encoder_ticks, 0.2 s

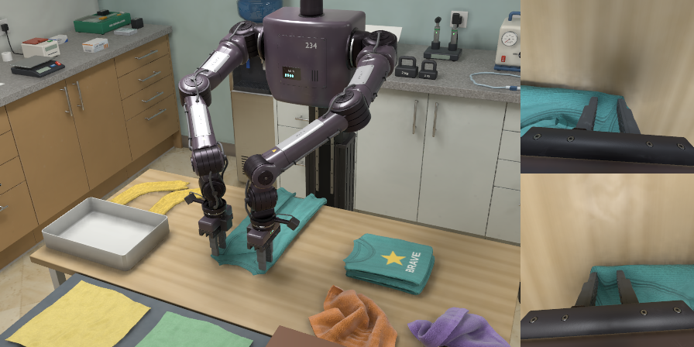R joints 74 8 -101 49 -70 -3 41, 573 -81 23, 0 0 -100, -100 0 0, 29. L joints 77 6 -106 46 -68 2 43, 579 73 24, 0 0 -100, 100 0 0, 30. Torso joints 811. Base. Camera 1690 683 985, -77 -42 -47, -46 89 -5
2895,2145,901,2600,1255,2013,2517,29,2920,2112,838,2577,1278,2069,2540,30,811,0,0,2048

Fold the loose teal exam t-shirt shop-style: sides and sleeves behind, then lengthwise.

2892,2142,900,2596,1258,2013,2516,29,2917,2111,837,2573,1280,2069,2538,30,811,0,0,2048
